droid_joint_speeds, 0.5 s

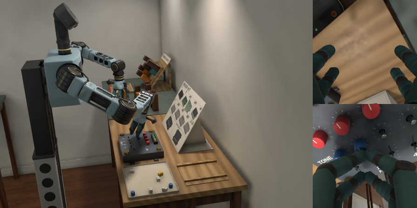R joints 56 20 -80 88 -102 88 5, 366 -10 80, -32 11 -94, -48 -88 6, 0, tips 18 -4 129, 19 7 131, -19 6 130, -19 -5 130. L joints 86 91 -106 132 77 -75 -84, 329 333 155, 0 0 -100, 60 80 0, 80, tips 19 48 131, 19 -48 131, -19 -47 131, -19 47 131. Torso joints 831. Base. Camera 181 -1826 902, 16 93 -34, 98 -18 -4

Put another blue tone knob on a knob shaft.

[-0.07, 0.42, 0.17, 0.26, 0.10, -0.09, 0.25, 1.00, 0.000, -0.018, 0.008, 0.000, 0.027, 0.012, 0.000, 0.028, 0.011, 0.000, -0.027, 0.012, 0.00, 0.01, 0.00, 0.01, 0.00, 0.00, 0.00, 0.28, 0.000, 0.000, 0.000, 0.000, 0.000, 0.000, 0.000, 0.000, 0.000, 0.000, 0.000, 0.000, 0.001, 0.000, 0.000, 0.000]
